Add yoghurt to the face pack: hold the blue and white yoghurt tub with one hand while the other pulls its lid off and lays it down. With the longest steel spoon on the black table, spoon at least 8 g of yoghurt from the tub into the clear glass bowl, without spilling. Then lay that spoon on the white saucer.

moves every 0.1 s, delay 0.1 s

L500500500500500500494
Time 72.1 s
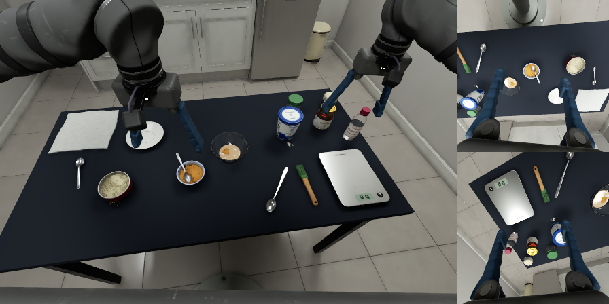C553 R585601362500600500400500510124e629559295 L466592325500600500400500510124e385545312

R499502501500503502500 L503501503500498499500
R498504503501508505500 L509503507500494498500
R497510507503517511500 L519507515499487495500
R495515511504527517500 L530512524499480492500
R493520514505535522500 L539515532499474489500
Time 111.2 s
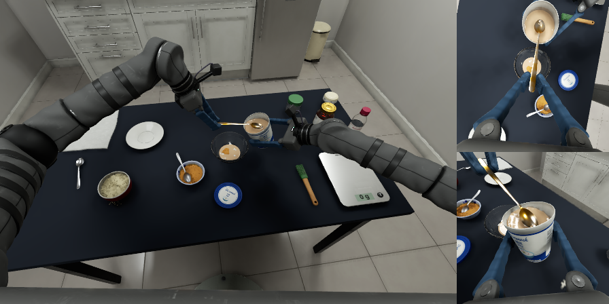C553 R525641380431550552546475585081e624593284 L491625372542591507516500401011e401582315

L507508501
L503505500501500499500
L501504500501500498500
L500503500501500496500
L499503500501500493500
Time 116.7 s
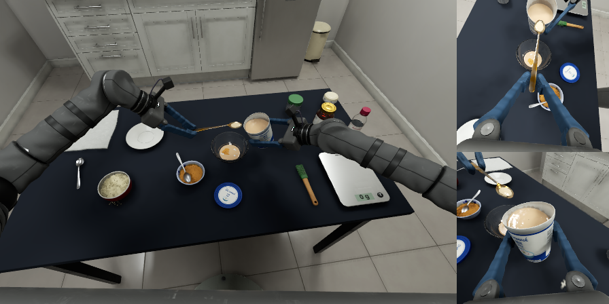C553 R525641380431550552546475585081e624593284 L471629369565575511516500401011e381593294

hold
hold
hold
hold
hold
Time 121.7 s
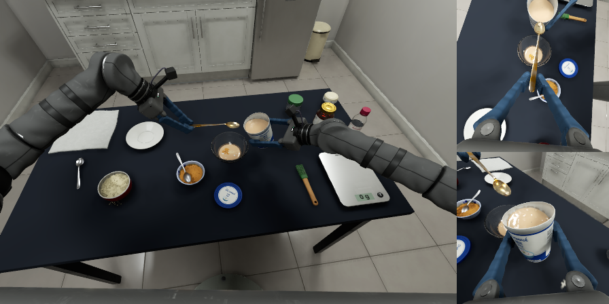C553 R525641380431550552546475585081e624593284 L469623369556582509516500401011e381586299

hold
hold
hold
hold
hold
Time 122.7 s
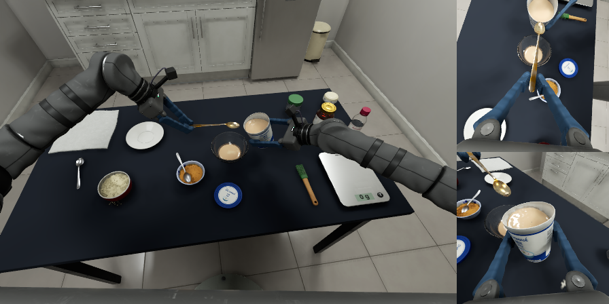C553 R525641380431550552546475585081e624593284 L469623369556583509516500401011e381586299

hold
hold
hold
hold
hold
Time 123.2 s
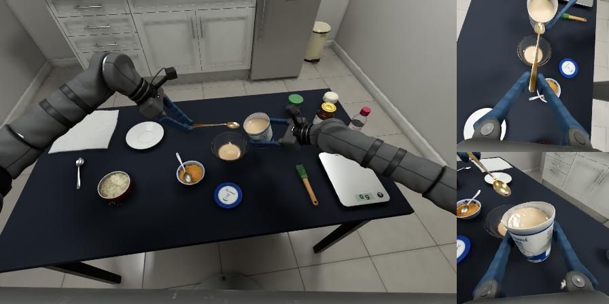C553 R525641380431550552546475585081e624593284 L469623369556583509516500401011e381586299

hold
hold
hold
hold
hold
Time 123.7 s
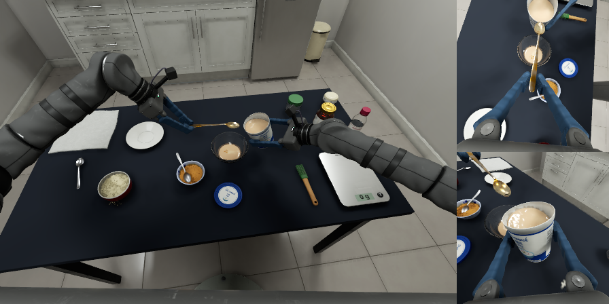C553 R525641380431550552546475585081e624593284 L469623369556583509516500401011e381586299

hold
hold
hold
hold
hold
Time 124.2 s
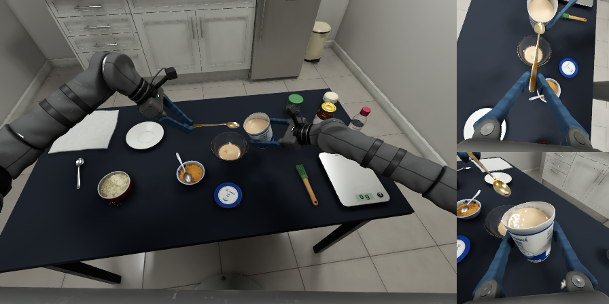C553 R525641380431550552546475585081e624593284 L469623369556583509516500401011e381586299

hold
hold
hold
hold
hold
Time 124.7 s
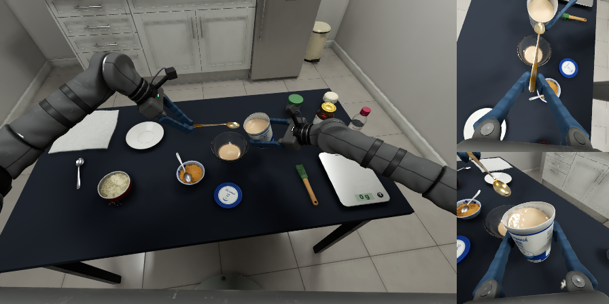C553 R525641380431550552546475585081e624593284 L469623369556583509516500401011e381586299

hold
hold
hold
hold
hold
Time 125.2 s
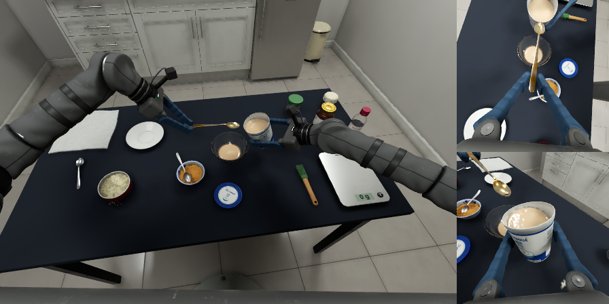C553 R525641380431550552546475585081e624593284 L469623369556583509516500401011e381586299

hold
hold
hold
hold
hold
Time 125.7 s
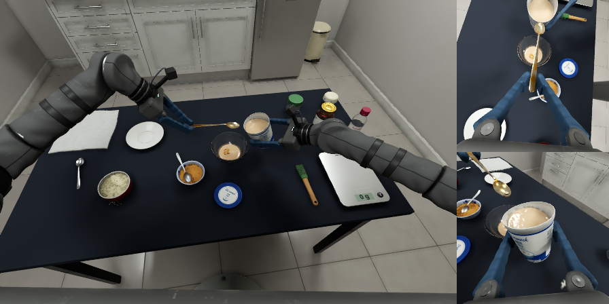C553 R525641380431550552546475585081e624593284 L469623369556583509516500401011e381586299

hold
hold
hold
hold
hold
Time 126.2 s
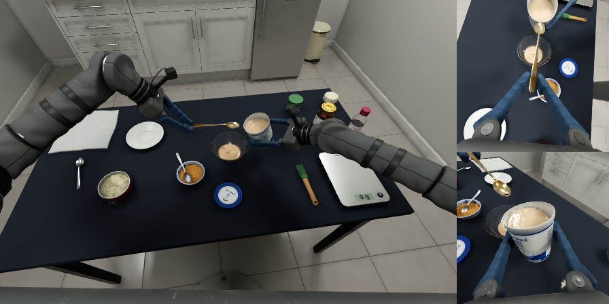C553 R525641380431550552546475585081e624593284 L469623369556583509516500401011e381586299

hold
hold
hold
hold
hold
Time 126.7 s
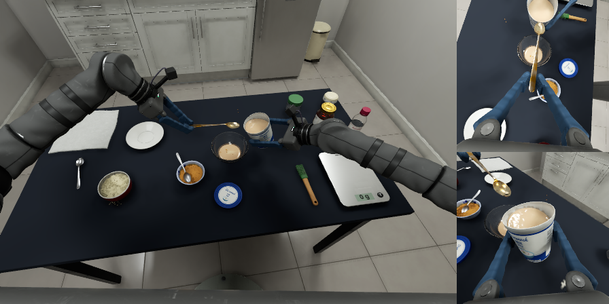C553 R525641380431550552546475585081e624593284 L469623369556583509516500401011e381586299

L505499501500500501500
L512498502500500502500
L525496504499500503500
L535495506499500504500
L540497507499500505500
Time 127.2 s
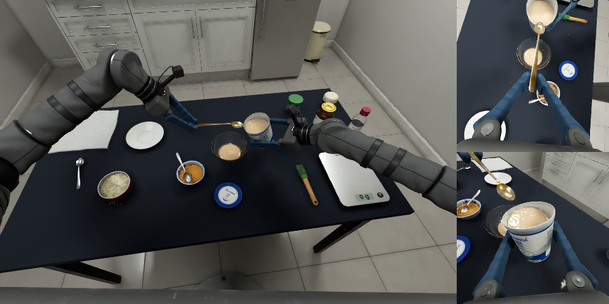C553 R525641380431550552546475585081e624593284 L474623369554584509516500401011e384585301

L540499507500500505500
L536504506500500504500
L531508505500500503500e527504515
L524511503500500502500
L517511502500500502500
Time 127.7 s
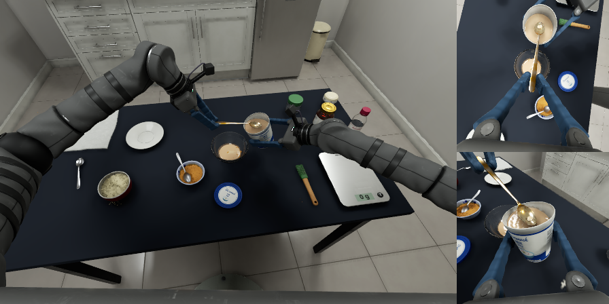C553 R525641380431550552546475585081e624593284 L490624372548587508516500401011e397584311

L510510501
L506507501
L503505501500500499500
L501503500501500497500
L500503500501500495500
